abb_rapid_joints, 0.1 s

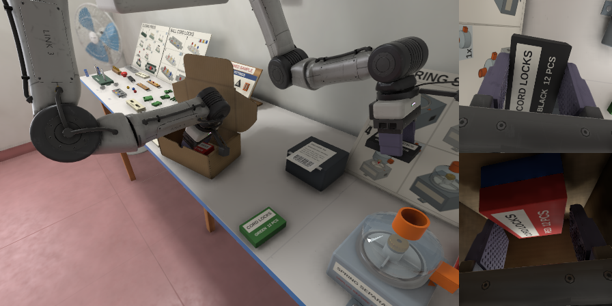R joints 27 20 -95 108 55 -93 78, 108 -30 44, -49 -13 -86, 26 -96 0, 70. L joints 20 9 -12 94 8 -93 14, 558 223 152, 32 1 -95, 3 -100 0, 54. Torso joints 508. Base. Camera 682 -315 446, -66 48 -58, 61 79 -5
T_ROB_R: MoveAbsJ [26.6,19.6,-95.1,108.3,54.5,-92.9,78.4], vmax, fine, tool0;
T_ROB_R: g_MoveTo 70.2;
T_ROB_L: MoveAbsJ [19.8,8.7,-11.6,93.6,8.4,-92.9,13.9], vmax, fine, tool0;
T_ROB_L: g_MoveTo 54.0;
Set_torso [508.0];
Set_base [0.0,0.0,0.0];

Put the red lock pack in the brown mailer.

T_ROB_R: MoveAbsJ [28.2,19.8,-95.2,111.9,56.2,-94.7,81.1], vmax, fine, tool0;
T_ROB_L: MoveAbsJ [19.9,8.7,-11.6,93.5,8.4,-92.9,13.9], vmax, fine, tool0;
T_ROB_L: g_MoveTo 42.0;
